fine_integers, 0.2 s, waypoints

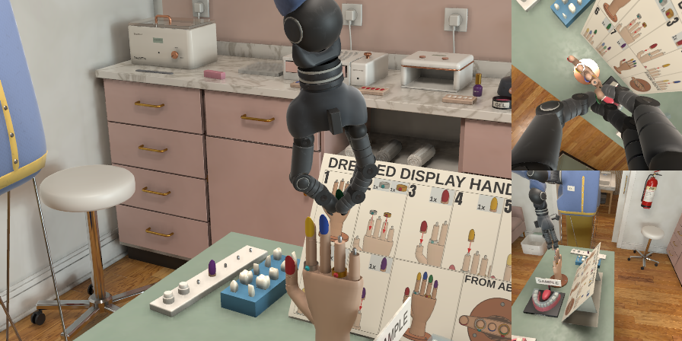R 893 -61 296, 8 15 -98, 79 59 16, 0, tips 0 -12 176, 15 17 178, -15 0 174. Camera 1250 -1059 715, -42 85 -33, 90 43 -3
89282,-6108,29600,13987,27944,2738,0,0,-1159,17554,1517,1711,17846,-1517,27,17354

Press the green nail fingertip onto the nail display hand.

89601,-6389,27620,14145,27956,2491,0,0,444,16824,1517,-492,16936,-1517,-452,17114
